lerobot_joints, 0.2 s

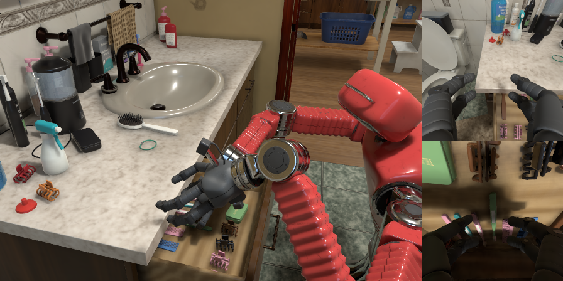R joints 127 -14 -88 67 71 -90 -7, 666 182 668, 45 -2 -89, 5 100 0, 57, tips 19 -42 144, 18 32 132, -18 32 132, -18 -32 132. L joints 118 74 -40 115 -106 88 -56, 629 420 937, 85 0 -53, 0 -100 0, 62, tips 18 39 147, 18 -39 147, -18 -39 147, -18 39 147. Torso joints 52. Camera 413 917 1392, 23 -82 -52, -96 -27 -1
{"right_j1.pos": 127.3, "right_j2.pos": -13.6, "right_j3.pos": -88.3, "right_j4.pos": 66.8, "right_j5.pos": 70.9, "right_j6.pos": -89.8, "right_j7.pos": -7.0, "right_grip.pos": 45, "right_thumb_x.pos": 18.6, "right_thumb_y.pos": -41.7, "right_thumb_z.pos": 143.6, "right_index_x.pos": 18.4, "right_index_y.pos": 31.7, "right_index_z.pos": 131.9, "right_middle_x.pos": -18.4, "right_middle_y.pos": 31.7, "right_middle_z.pos": 131.9, "right_ring_x.pos": -18.4, "right_ring_y.pos": -31.7, "right_ring_z.pos": 132.0, "left_j1.pos": 117.9, "left_j2.pos": 74.4, "left_j3.pos": -40.3, "left_j4.pos": 114.6, "left_j5.pos": -105.6, "left_j6.pos": 88.2, "left_j7.pos": -56.1, "left_grip.pos": 49, "left_thumb_x.pos": 18.4, "left_thumb_y.pos": 39.0, "left_thumb_z.pos": 146.7, "left_index_x.pos": 18.4, "left_index_y.pos": -39.0, "left_index_z.pos": 146.6, "left_middle_x.pos": -18.4, "left_middle_y.pos": -39.0, "left_middle_z.pos": 146.6, "left_ring_x.pos": -18.4, "left_ring_y.pos": 38.9, "left_ring_z.pos": 146.6, "t1.pos": 51.5}

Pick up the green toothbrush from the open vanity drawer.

{"right_j1.pos": 127.3, "right_j2.pos": -13.7, "right_j3.pos": -88.3, "right_j4.pos": 66.4, "right_j5.pos": 70.9, "right_j6.pos": -89.7, "right_j7.pos": -7.4, "right_grip.pos": 32, "right_thumb_x.pos": 18.6, "right_thumb_y.pos": -32.7, "right_thumb_z.pos": 131.7, "right_index_x.pos": 18.4, "right_index_y.pos": 21.7, "right_index_z.pos": 130.9, "right_middle_x.pos": -18.4, "right_middle_y.pos": 21.7, "right_middle_z.pos": 130.9, "right_ring_x.pos": -18.4, "right_ring_y.pos": -21.7, "right_ring_z.pos": 131.0, "left_j1.pos": 117.9, "left_j2.pos": 74.4, "left_j3.pos": -40.3, "left_j4.pos": 114.5, "left_j5.pos": -105.6, "left_j6.pos": 88.2, "left_j7.pos": -56.1, "left_grip.pos": 50, "left_thumb_x.pos": 18.4, "left_thumb_y.pos": 39.4, "left_thumb_z.pos": 147.0, "left_index_x.pos": 18.4, "left_index_y.pos": -39.3, "left_index_z.pos": 146.7, "left_middle_x.pos": -18.4, "left_middle_y.pos": -39.3, "left_middle_z.pos": 146.7, "left_ring_x.pos": -18.4, "left_ring_y.pos": 39.3, "left_ring_z.pos": 146.7, "t1.pos": 51.5}
